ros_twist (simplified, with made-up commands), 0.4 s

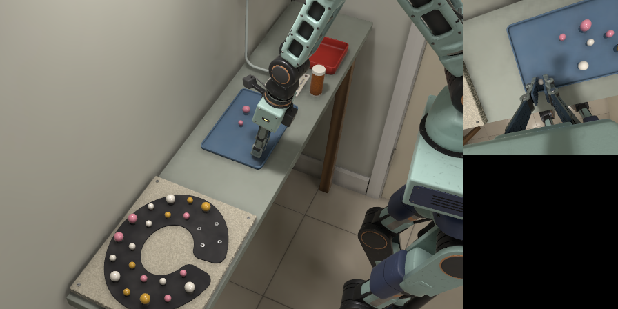R 452 33 31, 21 -2 -98, -11 -99 0, 13. Base. Camera 164 1004 1108, 24 -63 -74, -94 -35 0

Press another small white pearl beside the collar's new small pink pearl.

twist: {linear: {x: 0.002, y: 0.011, z: 0.061}, angular: {x: 0.00, y: 0.00, z: 0.00}}
gripper: {position: 0.000}
cmd_vel: {linear: {x: 0.000, y: 0.000}, angular: {z: 0.000}}
